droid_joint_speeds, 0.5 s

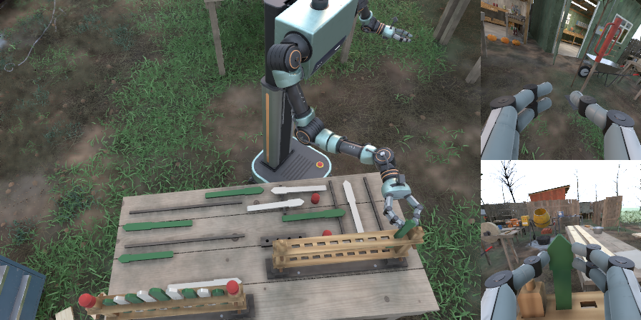R joints 23 2 86 -72 -48 156, 694 -417 346, 69 -72 0, -72 -69 -1, 28, tips 0 -23 145, 12 22 146, -12 22 146. L joints -58 60 60 -120 -59 -52, 226 742 137, 94 28 -19, 32 -91 24, 24, tips 0 21 146, 12 -20 147, -12 -20 146. Torso joints 752. Base. Camera 623 -1018 1323, -42 38 -82, 75 66 -8

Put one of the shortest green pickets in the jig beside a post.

[-0.04, 0.00, -0.17, -0.19, 0.05, 0.27, 0.89, 0.000, 0.000, 0.000, 0.000, 0.000, 0.000, 0.000, 0.000, 0.000, 0.00, 0.00, 0.00, 0.00, 0.00, 0.00, 0.81, 0.000, 0.000, 0.000, 0.000, 0.000, 0.000, 0.000, 0.000, 0.000, 0.000, 0.000, 0.000, 0.000]
